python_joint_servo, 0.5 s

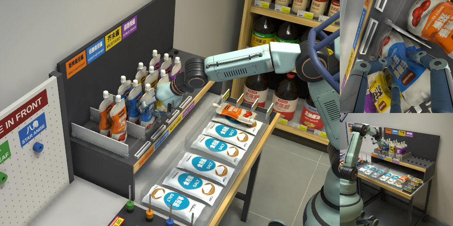R joints -19 13 87 -27 35 35, 623 150 266, 62 -1 -79, 79 -1 62, 41, tips 0 -19 147, 33 17 147, -27 13 148. Torso joints 118. Base. Camera 9 1290 1214, 34 -72 -60, -89 -46 4
arm.servo_j([-0.333, 0.218, 1.510, -0.466, 0.618, 0.613])
arm.gripper.move(0.041)
arm.move_thumb(0.000, -0.019, 0.147)
arm.move_index(0.033, 0.017, 0.147)
arm.move_middle(-0.027, 0.013, 0.148)
torso.move(0.118)
base.move(0.000, 0.000, 0.000)

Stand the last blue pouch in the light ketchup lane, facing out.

arm.servo_j([-0.335, 0.218, 1.515, -0.471, 0.615, 0.619])
arm.gripper.move(0.034)
arm.move_thumb(0.000, -0.029, 0.147)
arm.move_index(0.025, 0.015, 0.146)
arm.move_middle(-0.025, 0.015, 0.147)
